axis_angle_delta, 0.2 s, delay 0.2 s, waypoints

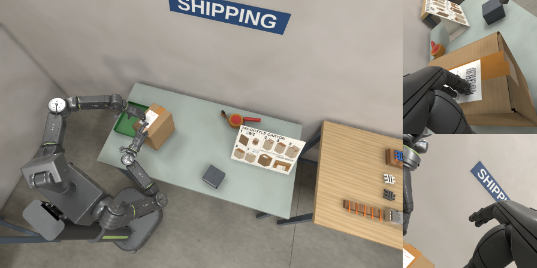R 513 21 1098, 83 13 -55, 54 9 84, 81, tips 12 -11 103, 20 88 105, 5 89 105, -9 34 55, -18 33 49. L 560 159 1018, -7 10 -99, -52 85 12, 81, tips 12 11 103, 18 -88 105, 4 -88 105, -11 -90 102, -24 -88 86. Base. Camera 232 -589 2370, 33 23 -91, 58 -81 0

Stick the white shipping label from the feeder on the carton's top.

right position: 0.1 0.0 -0.1; rotation: 0.07 0.87 0.49 0.2; thumb: 0.0 0.0 0.0; index: 0.0 0.1 0.0; middle: 0.0 0.0 0.0; ring: 0.0 0.0 -0.1; little: 0.1 0.0 0.0
left position: 2.8 0.0 -0.3; rotation: 0.98 -0.18 -0.11 0.5; thumb: 0.1 0.0 0.0; index: 0.0 -0.1 0.0; middle: -0.2 -0.1 0.0; ring: 0.0 -0.1 -0.1; little: 0.1 0.0 0.0
base: 0.0 0.0 0.0
